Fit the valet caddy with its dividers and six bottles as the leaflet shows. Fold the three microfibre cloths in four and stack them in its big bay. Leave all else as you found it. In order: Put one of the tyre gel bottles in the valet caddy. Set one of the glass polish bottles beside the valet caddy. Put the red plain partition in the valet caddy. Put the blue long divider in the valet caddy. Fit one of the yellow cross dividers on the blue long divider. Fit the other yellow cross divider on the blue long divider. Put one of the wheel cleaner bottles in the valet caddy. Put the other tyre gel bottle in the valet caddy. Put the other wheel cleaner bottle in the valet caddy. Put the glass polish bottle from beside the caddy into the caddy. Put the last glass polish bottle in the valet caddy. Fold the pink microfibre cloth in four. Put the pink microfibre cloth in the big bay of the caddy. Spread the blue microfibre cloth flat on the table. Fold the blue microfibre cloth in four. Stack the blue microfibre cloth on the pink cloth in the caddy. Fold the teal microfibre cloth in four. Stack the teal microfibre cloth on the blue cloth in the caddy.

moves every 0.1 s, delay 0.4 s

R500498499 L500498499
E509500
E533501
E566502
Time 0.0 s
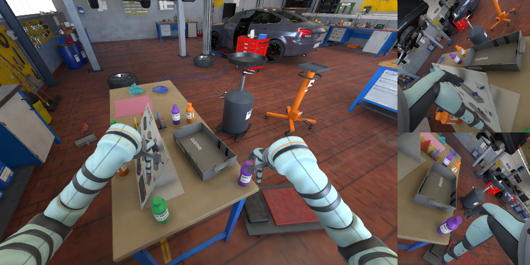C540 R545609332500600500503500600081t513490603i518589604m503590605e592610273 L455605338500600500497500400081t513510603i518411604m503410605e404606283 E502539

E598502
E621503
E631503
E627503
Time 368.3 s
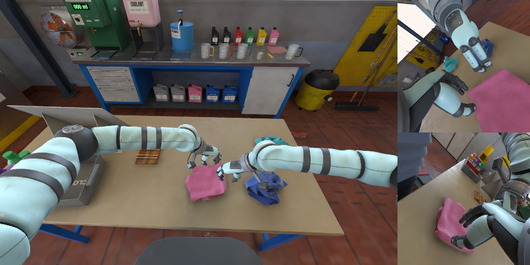C546 R525637320500600500405500530031t513518605i518561605m503561605e611571286 L507638338500600501406500466030t513482604i518439605m503439605e417572308 E500545

R508489502500513500500 L480490491500485500500
R507489502500512500500 L480491492500484500500
R507490502500512500500 L480491492500485500500
R506490502500511499500 L482492493500487500500
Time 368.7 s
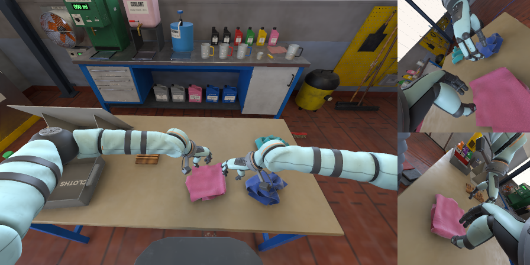C546 R529633322500600500412500548031t513518605i518561605m503561605e614570282 L498634335500600500417500445030t513482604i518439605m503439605e407572305 E500545

R505491502500510499500 L484493494500488500500
R504493502500508500500 L488494495500491500500
R503495500501505500500 L491495496500494500500
R502497499 L495497497500496501500
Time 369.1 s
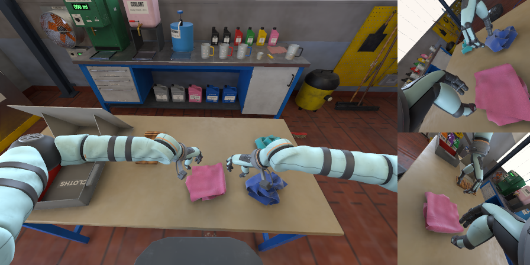C546 R532629323499600500423500564031t513518605i518561605m503561605e616569280 L489631332500600500432500427030t513482604i518439605m503439605e400573301 E500545

R501498499500501500500
L500499499500500500500
hold
hold
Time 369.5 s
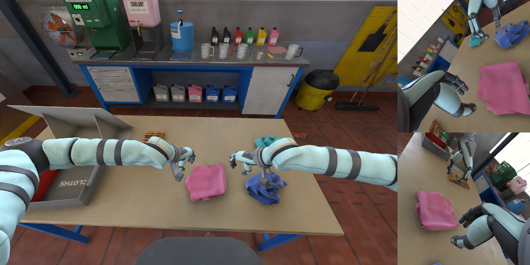C546 R534627324500600500430500571031t513518605i518561605m503561605e617568279 L484629330501600501441501419030t513482604i518439605m503439605e397573299 E500545

L501501496500497500500i500499500m500499500e503500502
L503504492500493500500t500502500i500498500m500498500
L504506490500489500500
L505508488500487500500t500503500i500497500m500497500
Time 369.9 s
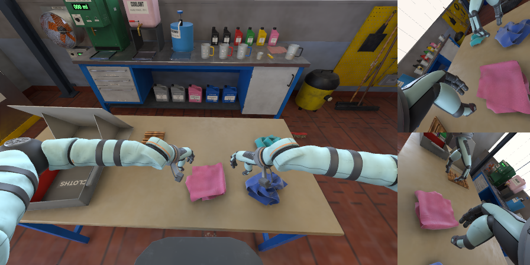C546 R534626324500600500431500572031t513518605i518561605m503561605e617568279 L484629330500600501442500419030t513482604i518439605m503439605e397573299 E500545

L506509487500486500500
L506509487500484500500t500503500i500497500m500497500
L506509487500484500500
L505510486500485500500t500503500i500498500m500498500
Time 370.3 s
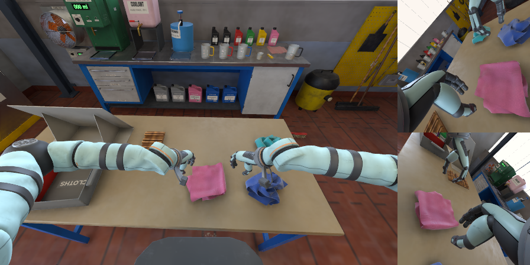C546 R534626324500600500430500572031t513518605i518561605m503561605e617568279 L485631327500600500453500412033t513484604i518438605m503438605e401578300 E500545

L505510486500485500500i500498500m500498500
L506509486500484500500t500503500i500498500m500498500e520519497
L506510486500484500500i500498500m500498500
L506511487500485500500t500502500i500498500m500498500
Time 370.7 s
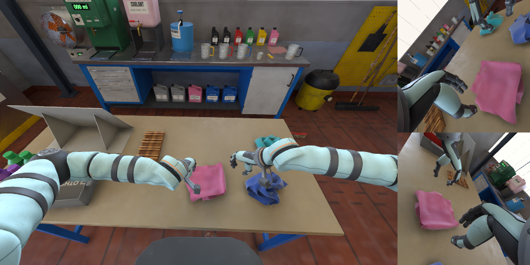C546 R534626324500600500430500572031t513518605i518561605m503561605e617568279 L488636322500600500472500404039t512486604i518435605m503435605e406585299 E500545

L505515488500487500500t500502500i500498500m500498500
L504520489500489501500
L502522492
L500523496500498500500e503505496
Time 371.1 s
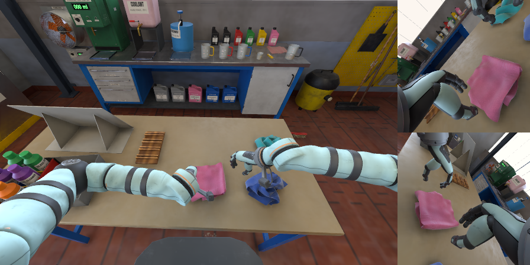C546 R534626324500600500430500572031t513518605i518561605m503561605e617568279 L491641316500600500499500400044t512489604i518432605m503432605e417596296 E500545

L500521498e502501499
L500518498e502502499
L499514498e501502499
L499509498
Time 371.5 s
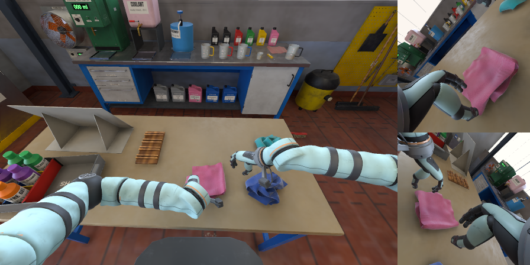C546 R534626324500600500430500572031t513518605i518561605m503561605e617568279 L493651312499600499512499401047t512491604i518431605m503431605e421603292 E500545

L499504499
hold
hold
hold
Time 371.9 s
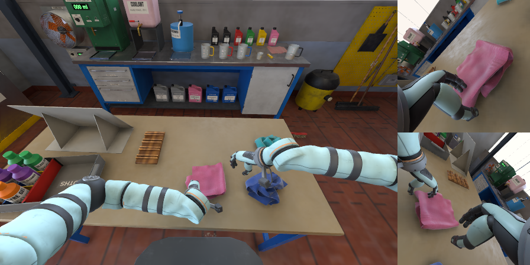C546 R534626324500600500430500572031t513518605i518561605m503561605e617568279 L493658312500600499512499401047t512491604i518431605m503431605e422604291 E500545

L500499499t501496500i499502500m500501500
Lt501489500i499506500m500503500
Lt500495500i500505500m500505500
L499499499t501488498i500508499
Lt500502500i500501500m500502500
hold
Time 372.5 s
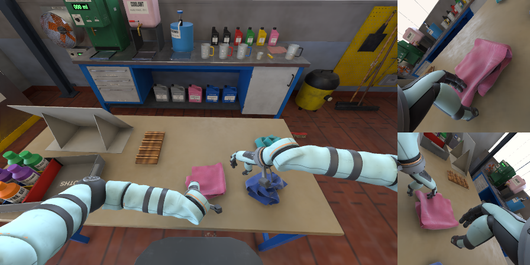C546 R534626324500600500430500572031t513518605i518561605m503561605e617568279 L493660312500600499512499401047t512490604i518431605m503431605e422604291 E500545

Lt499503501i500500501m500502500
Lt500496500i500503500
Lt501484497i500510498m500505499
Lt500499500i500501500m500502500
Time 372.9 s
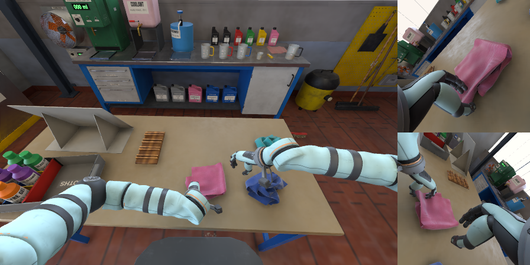C546 R534626324500600500430500572031t513518605i518561605m503561605e617568279 L493660312500600499512499401031t513480603i518438605m503435605e422604291 E500545

Lt500494499i500505499m500503499
Lt501487497i500510498m500506499
Lt502476491i499517495m500509498
Lt504471486i499520492m500512496
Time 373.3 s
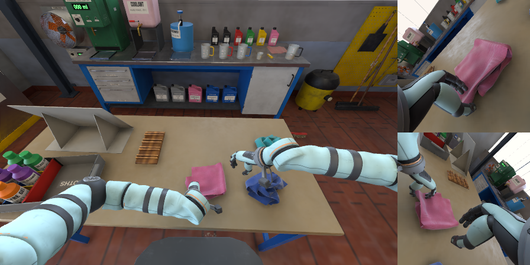C546 R534626324500600500430500572031t513518605i518561605m503561605e617568279 L493660312500600499512499401027t513479604i518441605m503438605e422604291 E500545

Li499516494m500511497
Lt503482490
Lt504480490i502518493m501506499
Lt505478488i503519491m501507498
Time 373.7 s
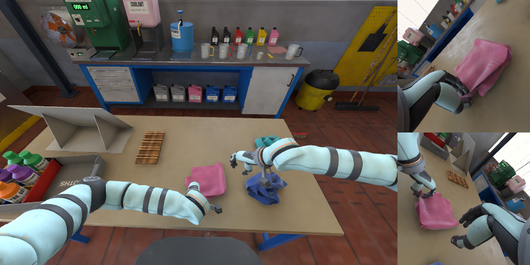C546 R534626324500600500430500572031t513518605i518561605m503561605e617568279 L493660312500600499512499401005t514465601i517451603m503444604e422604291 E500545

Lt505477487i503520490
Lt504475486i501522490m500509497
Li499523489
Lt503475485m500508497
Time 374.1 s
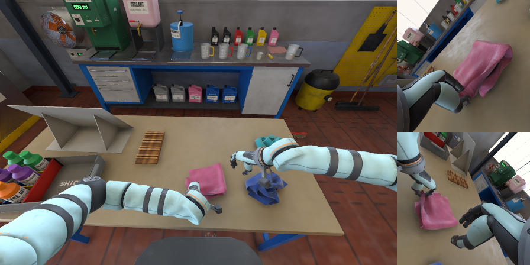C546 R534626324500600500430500572031t513518605i518561605m503561605e617568279 L493660312500600499512499401000t512463601i514451604m503451603e422604291 E500545

Lt503474485i498524488m501508497
Lt503474484m501508496
Li498525487
Lt503474484m501509496
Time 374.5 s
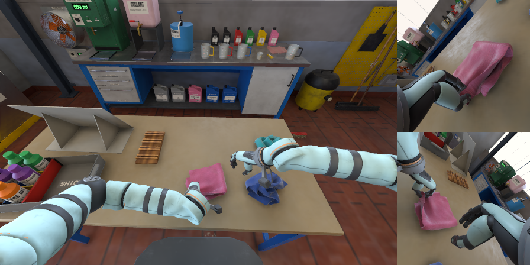C546 R534626324500600500430500572031t513518605i518561605m503561605e617568279 L493660312500600499512499401000t515462601i518451605m503454603e422604291 E500545

Li498526487
hold
Lt503473483
hold
Li498526486
L499498499
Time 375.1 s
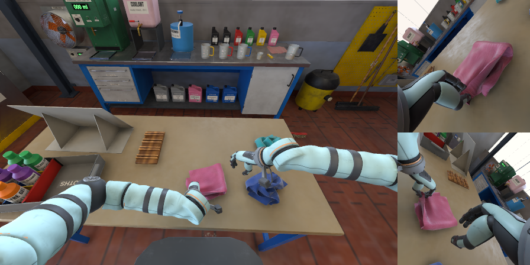C546 R534626324500600500430500572031t513518605i518561605m503561605e617568279 L493660312500600499512499401000t515462602i518451605m504454604e422604291 E500545

L498493500
L497487501500501500500
L496481503
L494477504501501500500
L494475505501502499500e491488507
L493474505e491486509
L490475504500502500500
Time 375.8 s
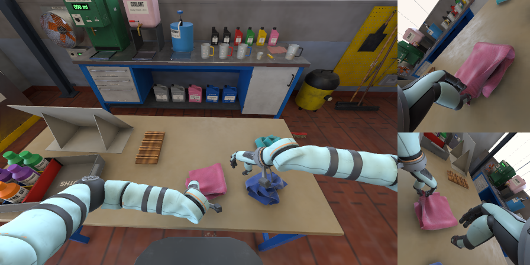C546 R534626324500600500430500572031t513518605i518561605m503561605e617568279 L492656312500600499511499401000t515462602i518451606m505454604e420603292 E500545

L487477505
L484479505500502500500
L480482504500502500500
L477485504500502500500
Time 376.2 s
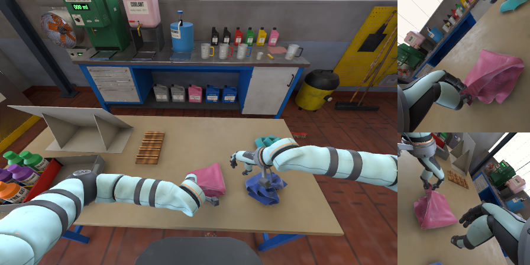C546 R534626324500600500430500572031t513518605i518561605m503561605e617568279 L490645315501600500509500400000t515462602i518451606m505454604e416598295 E500545

L476488504500502500500
L475490504500502500500
L475491504500502501500e475482495
L475491503500502501500e475481494
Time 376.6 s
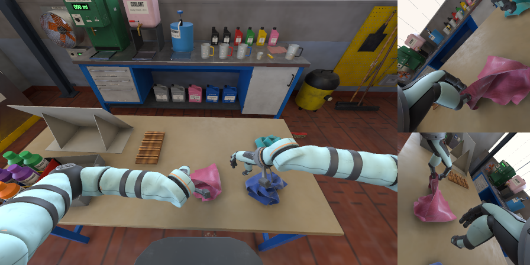C546 R534626324500600500430500572031t513518605i518561605m503561605e617568279 L483638317501600500506500400000t515462602i518451606m505454604e409593295 E500545

L475491503500502500500e474482491
L474493503500502500500e473484488
L473495502500502500500e475484486
L473498501e476485484
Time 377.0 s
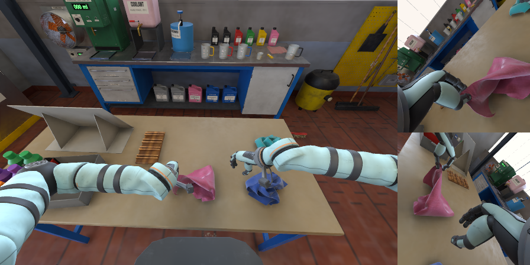C546 R534626324500600500430500572031t513518605i518561605m503561605e617568279 L473634319500600500503500400000t515462602i518451606m505454604e398587293 E500545

L474501500500501500500e478486483
L474504499
L475506498500501500500
L475507497500502500500
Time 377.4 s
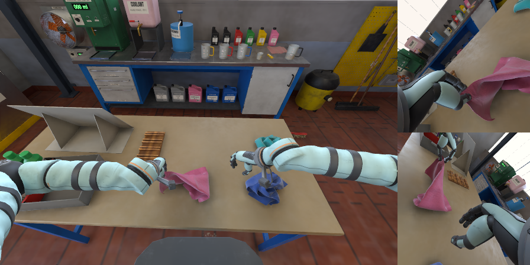C546 R534626324500600500430500572031t513518605i518561605m503561605e617568279 L460631321500600500499500400000t515462602i518451606m505454604e384577286 E500545

L475508497
L476509497
L476510497500501500500
L476511497
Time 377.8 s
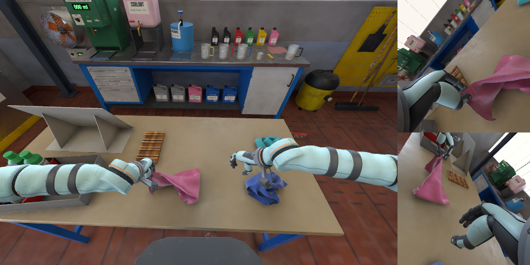C546 R534626324500600500430500572031t513518605i518561605m503561605e617568279 L450633321501600500498500400000t515462602i518451606m505454604e377573280 E500545

L477511496
L478512496
L478513496
L478514496e495494490
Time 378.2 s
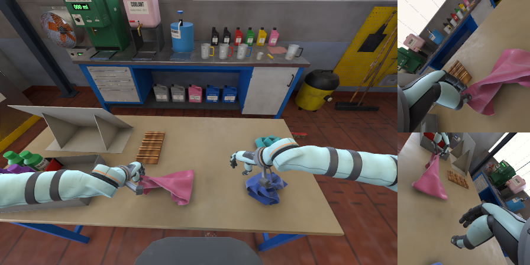C546 R534626324500600500430500572031t513518605i518561605m503561605e618568279 L437638320501600500496500400000t515462602i518451606m505454604e370568269 E500545

L479514497
L482513497
L485511497
L488508497
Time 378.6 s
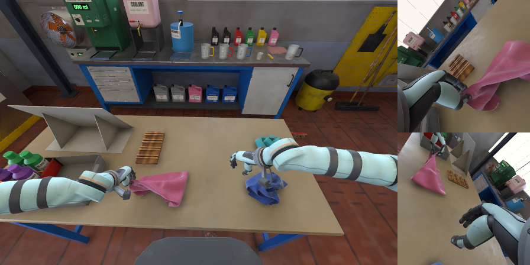C546 R534626325500600500430500572031t513518605i518561605m503561605e618568280 L428644318501600500496500400000t515462602i518451606m505454604e367567264 E500545

L491505498
L495502499
hold
hold
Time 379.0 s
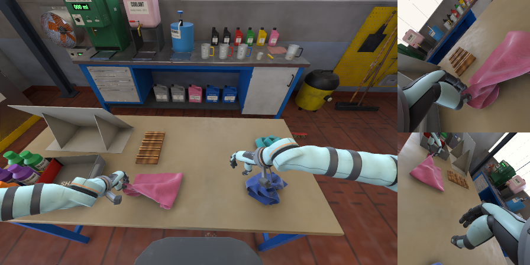C546 R534627325500600500430500572031t513518605i518561605m503561605e618568280 L420650318501600500496500400000t515462602i518451606m505454604e366565261 E500545

hold
hold
L501499499
L502499499
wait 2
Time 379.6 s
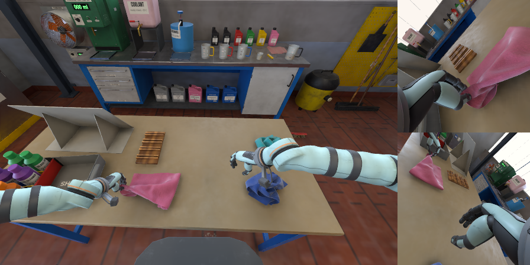C546 R534627325500600500430500572031t513518605i518561605m503561605e618568280 L418652317501600500496500400000t515462602i518451606m505454604e366565259 E500545

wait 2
L505492501
L509485502501501500500
L513479503
L516475505
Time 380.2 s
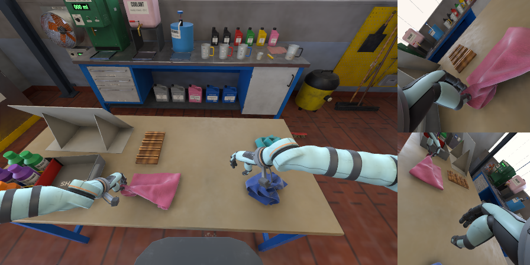C546 R534627325500600500430500572031t513518605i518561605m503561605e618568280 L418652317501600500496500400000t515462602i518451606m505454604e366566260 E500545

L517473505
L518471505
L518471506
L519472506e505490516
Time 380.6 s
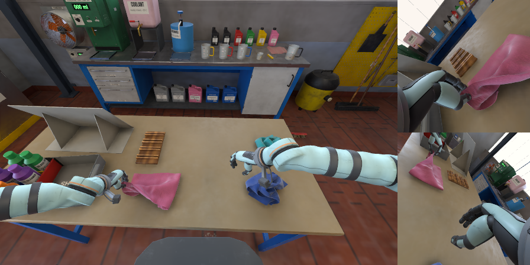C546 R534627325500600500430500572031t513518605i518561605m503561605e618568280 L422647318501600500495501400000t515462602i518451606m505454604e366564261 E500545

L520473506e507492518
L520474507500500501500
L522475507
L523476508
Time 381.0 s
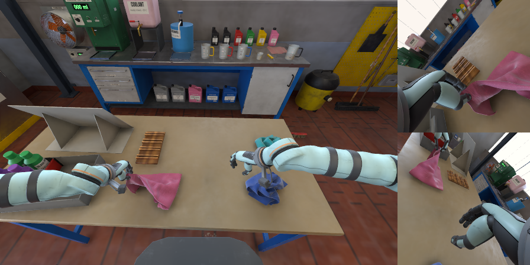C546 R534627325500600500430500572031t513518605i518561605m503561605e618568280 L429635321500600500495501400000t515462602i518451606m505454604e367561265 E500545

L524477508
L524478509
L524478509
L525478509
